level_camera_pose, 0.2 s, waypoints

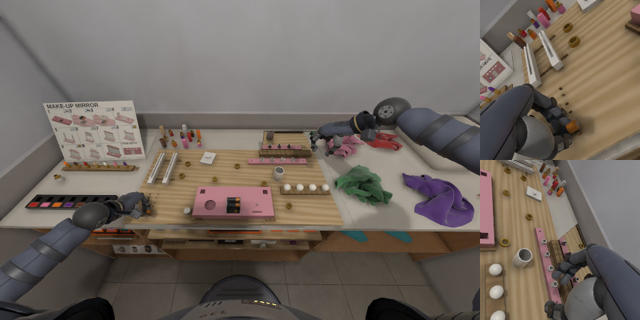R 306 422 430, 0 100 0, -77 0 64, 31, tips 16 23 125, 24 69 126, 6 70 125, -10 40 66, -21 39 60. L -385 616 280, 0 100 0, 0 0 -100, 9, tips 14 -34 125, 23 -58 126, 6 -59 125, -10 -40 62, -21 -40 56. Base. Head 0 48. Camera 1455, 0 74 67, 100 0 0
R577606358500600500423500564031t500500500i500500500m500500500r500500500l500500500 L404654320500600500500500400009t500500500i500500500m500500500r500500500l500500500 B500500500 E500500

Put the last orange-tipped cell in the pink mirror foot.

Rt500499500r500500499 L413649320500600500500500400000t502488496i499506498m500505498r500500497l500500498
